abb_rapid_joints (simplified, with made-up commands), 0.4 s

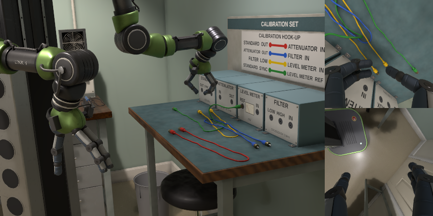R joints 5 -35 120 0 -112 0, 216 -232 928, 22 -2 -97, 97 -9 23, 126, tips 0 -75 146, 12 74 147, -12 74 147. L joints 48 4 89 -36 -112 -60, 287 542 940, 1 6 -100, -99 10 -1, 26, tips 0 22 130, 12 -21 131, -12 -21 131. Torso joints 816. Base. Camera 707 -903 1257, -37 90 -24, 93 37 -5
T_ROB_R: MoveAbsJ [5.1,-34.8,119.8,0.1,-111.9,0.0], v10, fine, tool0;
T_ROB_R: g_MoveTo 126.1;
T_ROB_R: Set_thumb [0.0,-74.9,145.6];
T_ROB_R: Set_index [11.5,73.7,146.7];
T_ROB_R: Set_middle [-11.5,73.7,146.7];
T_ROB_L: MoveAbsJ [47.7,3.7,88.8,-35.6,-111.9,-60.0], v10, fine, tool0;
T_ROB_L: g_MoveTo 26.0;
T_ROB_L: Set_thumb [0.0,22.2,129.9];
T_ROB_L: Set_index [11.5,-20.9,130.7];
T_ROB_L: Set_middle [-11.5,-21.1,130.8];
Set_torso [816.1];
Set_base [0.0,0.0,0.0];

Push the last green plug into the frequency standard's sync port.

T_ROB_R: MoveAbsJ [5.0,-34.8,119.8,0.1,-112.0,0.1], v10, fine, tool0;
T_ROB_R: Set_index [11.5,73.6,146.7];
T_ROB_R: Set_middle [-11.5,73.6,146.8];
T_ROB_L: MoveAbsJ [61.3,3.1,89.1,-32.4,-112.6,-51.1], v200, fine, tool0;
T_ROB_L: g_MoveTo 26.1;
T_ROB_L: Set_thumb [0.0,21.7,130.0];
T_ROB_L: Set_index [11.5,-21.0,130.3];
T_ROB_L: Set_middle [-11.5,-20.6,131.0];
Set_base [0.1,0.1,0.0];
